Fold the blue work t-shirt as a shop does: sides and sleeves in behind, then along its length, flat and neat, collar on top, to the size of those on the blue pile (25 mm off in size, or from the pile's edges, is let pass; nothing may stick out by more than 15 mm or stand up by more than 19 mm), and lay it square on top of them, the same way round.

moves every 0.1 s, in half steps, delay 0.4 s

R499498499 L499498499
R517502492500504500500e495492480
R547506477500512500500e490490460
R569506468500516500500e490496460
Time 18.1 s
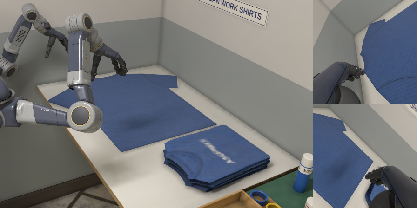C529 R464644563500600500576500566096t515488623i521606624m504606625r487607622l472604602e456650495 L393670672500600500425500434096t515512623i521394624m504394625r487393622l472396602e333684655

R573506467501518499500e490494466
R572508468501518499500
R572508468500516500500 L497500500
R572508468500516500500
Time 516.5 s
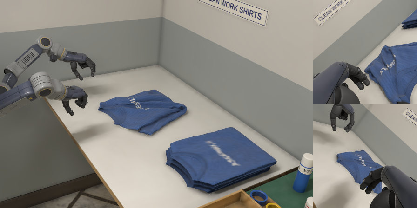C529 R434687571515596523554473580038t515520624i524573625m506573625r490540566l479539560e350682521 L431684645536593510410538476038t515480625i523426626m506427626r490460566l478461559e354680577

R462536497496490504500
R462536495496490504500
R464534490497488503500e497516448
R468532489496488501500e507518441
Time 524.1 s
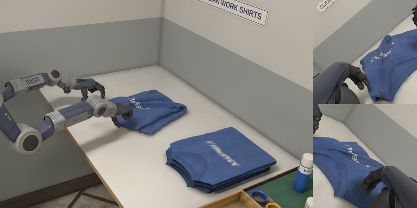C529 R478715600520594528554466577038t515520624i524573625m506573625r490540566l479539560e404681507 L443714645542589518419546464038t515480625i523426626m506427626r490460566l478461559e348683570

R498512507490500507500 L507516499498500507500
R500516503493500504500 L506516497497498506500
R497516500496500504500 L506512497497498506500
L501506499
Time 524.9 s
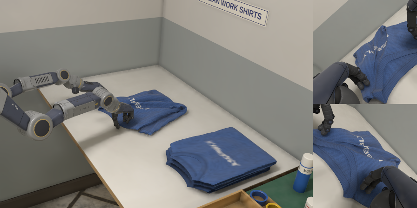C529 R477721604508599511556486581038t515520624i524573625m506573625r490540566l479539560e410673515 L448719644531594514415534460038t515480625i523426626m506427626r490460566l478461559e356678571

hold
R500502500493500504500t500505500i500495500m500495500 L500502503497500508500t500493500i500507500m500506500
R500502500488500508500 L503502503492500515500
R500502503491500505500t500505500i500495500m500495500 L503502503494500511500i500507500m500506500
R500500503t500504500i500494500m500495500 L503500503t500495500i500507500m500506500
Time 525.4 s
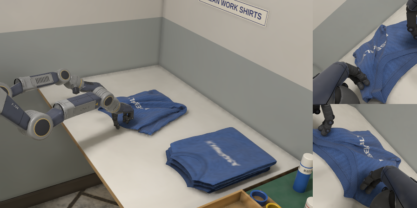C529 R477721604508599511556486581037t515521624i524573625m506573625r490540566l479539560e410673516 L448719644531594515415534460037t515479625i523426626m506427626r490460566l478461559e357678572

R500500503t500504500i500495500m500495500 L503498500t500495500i500507500m500506500
R501500504501500499500t500505500i500494500m500495500 L503498500501500499500i500507500m500506500
R501500504t500505500i500494500m500495500 L504500502503500497500t500495499i500507499m500506499
R501500504503500497500t500505500i500494500m500495500 L504502502502500496500t500495499i500507499m500506499
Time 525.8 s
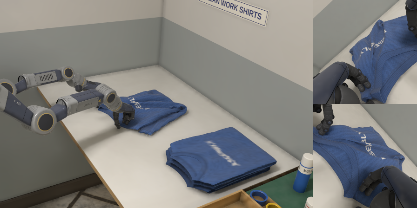C529 R477721604504600505557494582028t515525624i524568626m506568625r490540566l479539560e412670518 L448720645524597511413526459024t515472625i523434626m506433626r490460566l478461559e360675573

R501500504t500505500i500494500m500495500 L504502502502500496500t500496500i500507500m500506500
R501500504503500497500t500505500i500494500m500494500 L503500503502500496500t500497500m500505500
R503500503504500499500t500505500i500494500m500495500 L503500503502500496500t500497500i500506499m500505500
R501500501506500497500t500506500i500494500m500494500 L503500500503500494500t500495500i500507498m500506500
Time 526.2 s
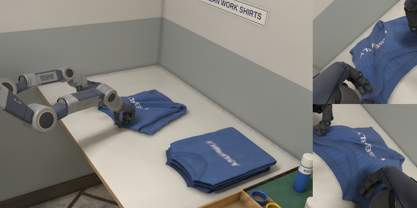C529 R477721605504600505557493582016t515530625i524561626m506561626r490540566l479539560e413669520 L449720646525596512413528459010t515467624i524442626m506440626r490460566l478461559e361675574

R501500501506500495500t500506500i500493499m500494500 L503502500504500493500m500505500
R501500501506500495500t500506499i500493498m500494499 L503502500503500492500t500494500m500506500
R501500501506500495500t500506499m500494499 L503502500505500487500t500492499i499504499m500505499
R501500501509500495500t500507499 L501504501506500486500t502483494i497507497m499508495r500500499l501500499
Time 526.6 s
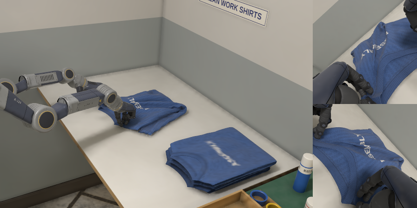C529 R478721607506600508557490582005t515535625i524554626m506555626r490540566l479539560e413669520 L450721646528595513414531459003t515465625i524448626m506446626r490460566l478461559e360675574

Rt500506500 Lt504468486i495514494m498516491r500500497l501500497
Rt500507500 Lt506458476i493520490m497521486
Rt500507499 Lt506459477r500500497
Rt501517493i497494498m499492496r500500498l500500499 Li491518491m497521487r500500497l501500498
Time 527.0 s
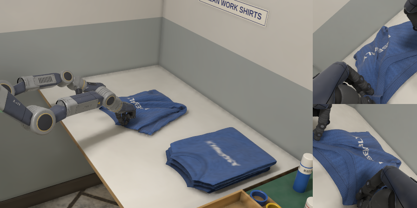C529 R479721607509599513556484581000t515539625i524548625m507548625r490540566l479539560e412670519 L452720647535592517417539461000t515463626i525450625m507449627r490460566l478461559e358677574

Rt503533485i494486494m497485491r500500497l500500497 L499502499i493519490l501499498
Rt505542477i492480490m496480487 L499500499501500499500r500500497l500499498
R497494500503502497500r500500497l501500497 L496496498t506459477i492519490r500500497l500500498
R496488498506502495500i491483491r500500497l501501497 L496488498502500496500l500500498
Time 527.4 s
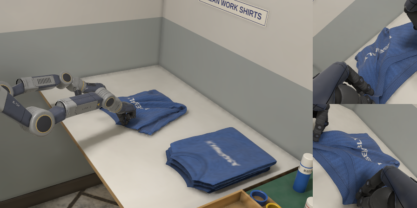C529 R479721607510598515556482581000t516541626i525549625m507549626r490540566l479539560e411671518 L452721647537591517418541461000t514461625i524451625m507450626r490460563l479461556e357678575

R496482496507502493500i492482491 L493480498502500496500r500499497l500499498
R496478496509502495500r500500497l500500498 L492474497503500494500l500499498
R495476494510502493500i492481490r500500497l500500498 L490474495e499500490
R493474493512502492500l500500498 L490474495r500499499l500499499e505498490
